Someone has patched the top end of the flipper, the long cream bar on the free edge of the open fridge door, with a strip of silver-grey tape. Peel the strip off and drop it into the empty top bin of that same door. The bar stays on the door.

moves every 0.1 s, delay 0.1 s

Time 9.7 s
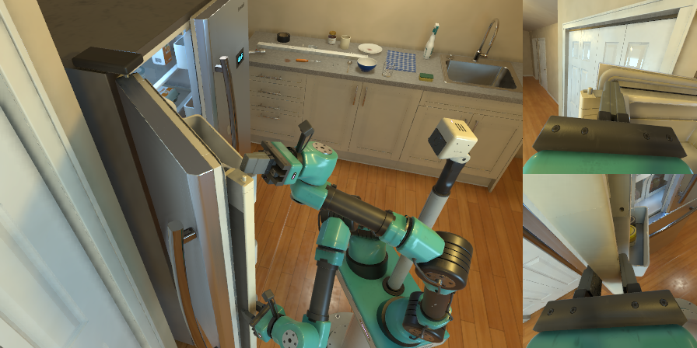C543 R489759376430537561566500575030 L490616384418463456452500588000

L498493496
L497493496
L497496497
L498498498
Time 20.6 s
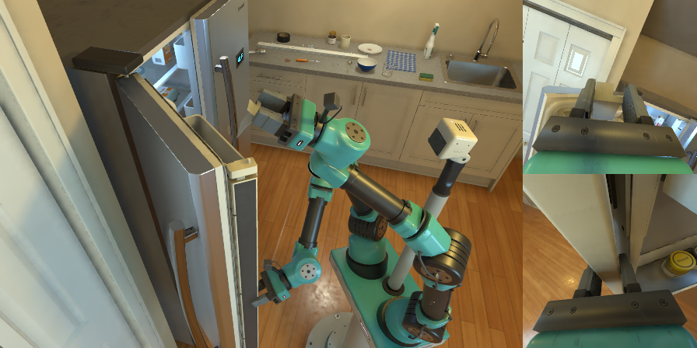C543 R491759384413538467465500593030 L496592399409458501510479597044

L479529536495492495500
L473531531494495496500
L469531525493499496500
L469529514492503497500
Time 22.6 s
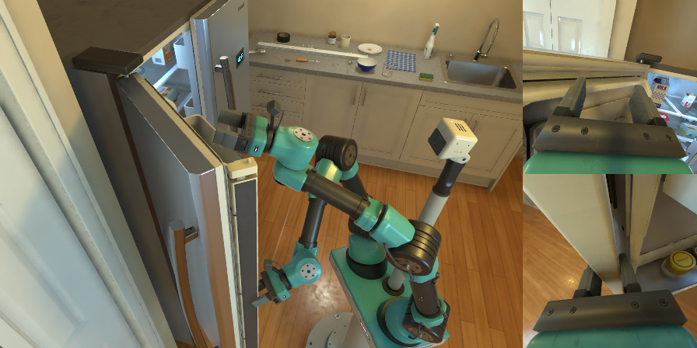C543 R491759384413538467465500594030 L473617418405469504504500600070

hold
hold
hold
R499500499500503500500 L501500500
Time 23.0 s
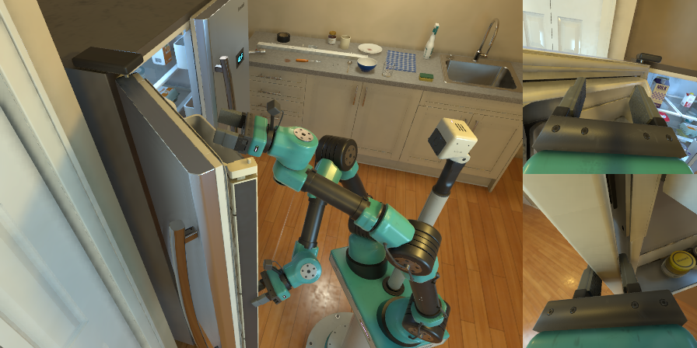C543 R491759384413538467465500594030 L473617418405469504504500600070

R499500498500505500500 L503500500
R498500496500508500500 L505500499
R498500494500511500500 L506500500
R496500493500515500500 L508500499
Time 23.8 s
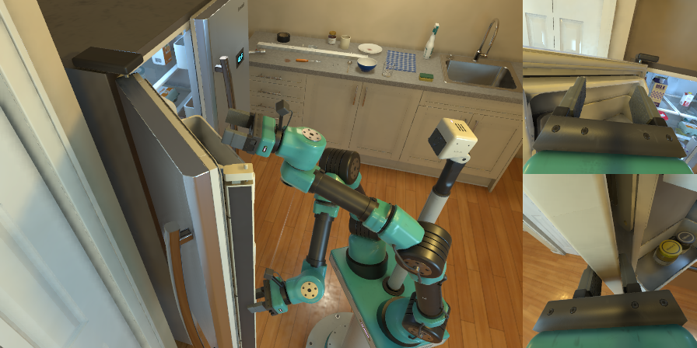C543 R489759380407538498498500600030 L479617418405469503504500600070

R494500491500517501500 L511500500
R494500492500517501500 L510501500
R494500492500517501500 L510500500
R493500492500517501500 L510499500
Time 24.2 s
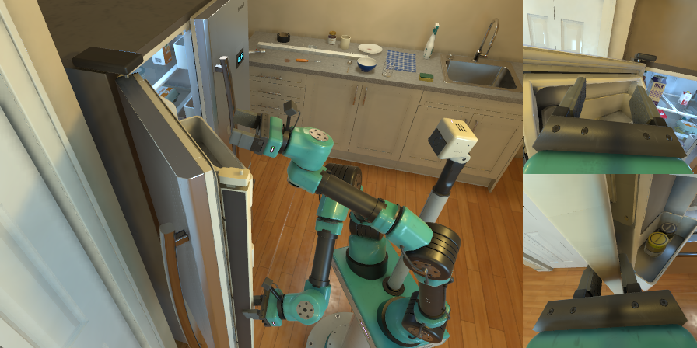C543 R487759376410538523524499597030 L484617418405469503504500600070

R493499492500517501500 L509500500
R492499493500517501500 L510501500
R492499493500516501500 L510500499
R491499493500516501500 L509500499
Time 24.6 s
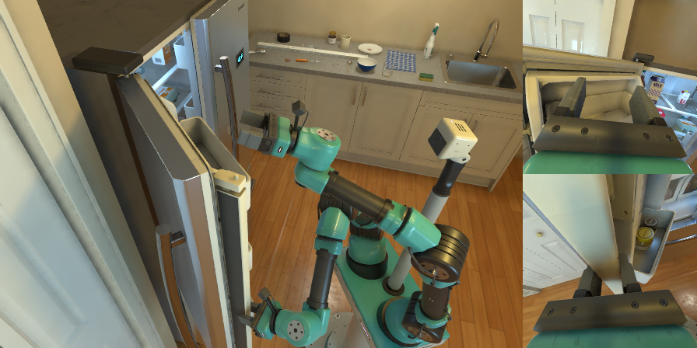C543 R485759373420538546550499587030 L488617418405469504504500600070

R491499493500516501500 L509500500
R491500494500514501500 L509500500
R492500495500511501500 L508500500
R494500497500507501500 L505500500
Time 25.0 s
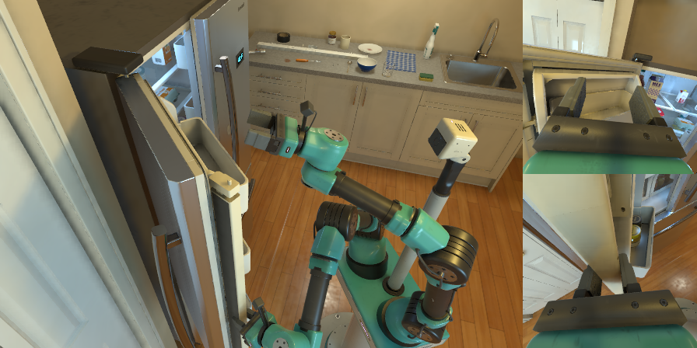C543 R483759370432538563568499574030 L492617418405469503504500600070

R495500498500504501500 L503500500
R496500499500502501500 L502500501
hold
hold
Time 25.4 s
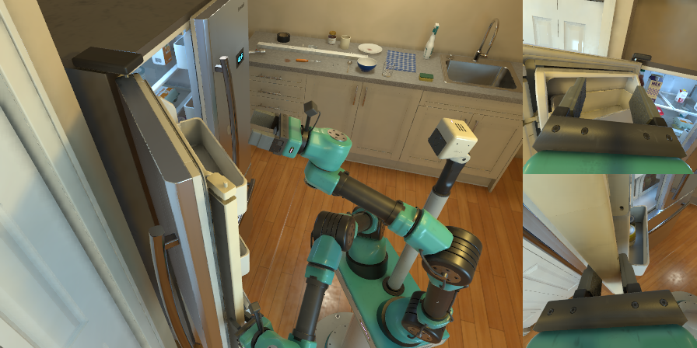C543 R481759369438538569574500567030 L493617418405469504504500600070

hold
R497500500500499501540
R495499499500499501540
R495499498501499500540
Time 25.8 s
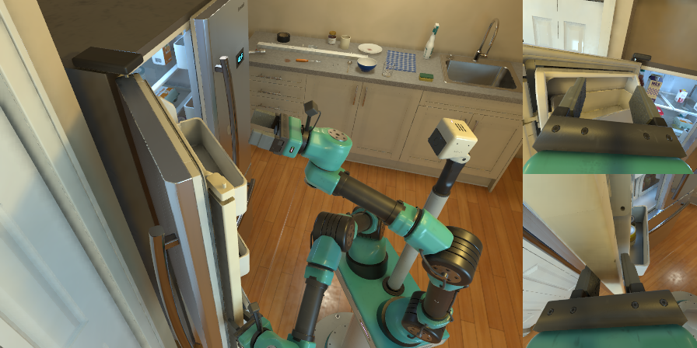C543 R480759369438538569574500567040 L493617418405469504504500600070

R497500497500499500540
R497500498500499501535
R497499498
R497500499500500500500
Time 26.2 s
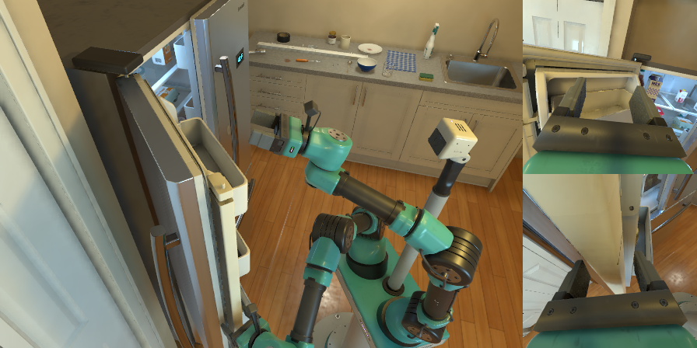C543 R479759368437537568574500568076 L493617418405469504504500600070

R500500499
R505500495
R511500488
R516500482
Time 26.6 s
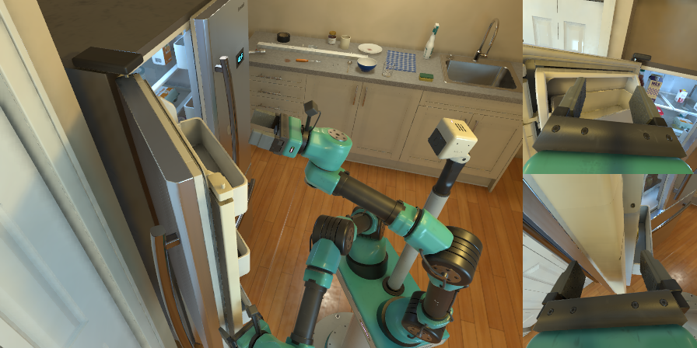C543 R480759366437537568574499568088 L493617418405469504504500600070

R519500479
R518500480
R514500484
R508500491
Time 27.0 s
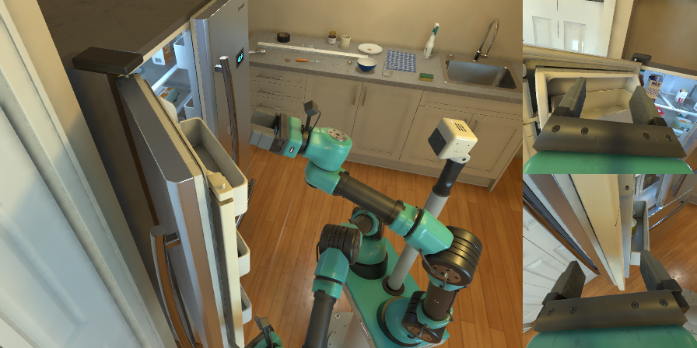C543 R488759357437537568574500568088 L493617418405469504504500600070

hold
hold
hold
hold
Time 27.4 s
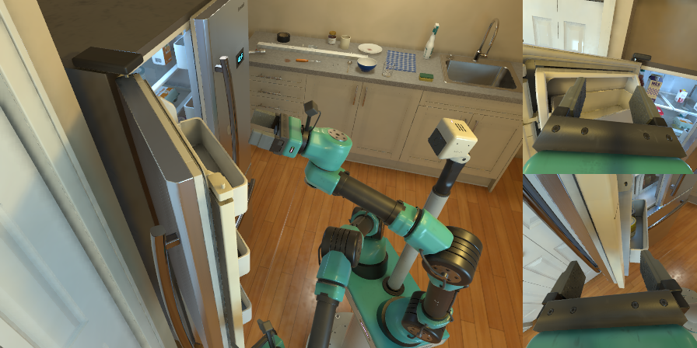C543 R489759356437537568574499568088 L493617418405469504504500600070

hold
hold
hold
hold
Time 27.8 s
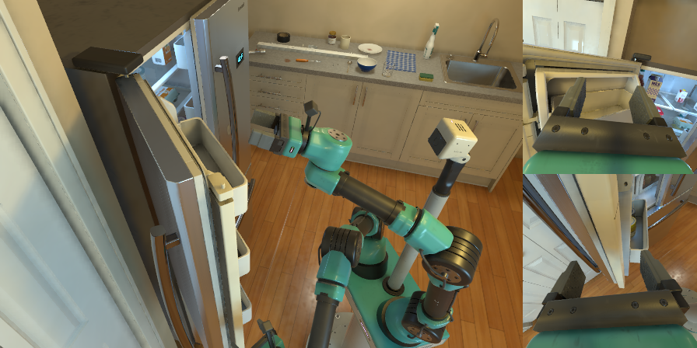C543 R489759356437537568574500568088 L493617418405469504504500600070

done
